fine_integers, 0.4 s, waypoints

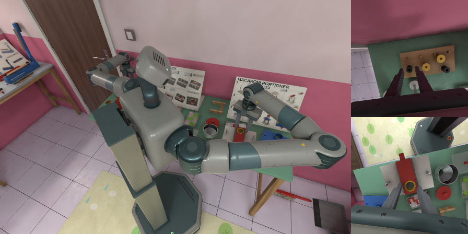R 492 -143 195, 0 0 -100, -22 98 0, 49. L 229 858 56, 0 0 -100, 56 -83 0, 36. Base. Camera -127 -495 987, 34 60 -73, 83 -56 -7
49207,-14262,19497,-3436,31227,15,4896,22944,85812,5553,-30024,-9165,-7,3647,0,0,0

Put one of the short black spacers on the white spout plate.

51857,-21959,22425,-2282,31335,-8,4896,22937,85781,5571,-30026,-9163,-14,3647,5,11,-3
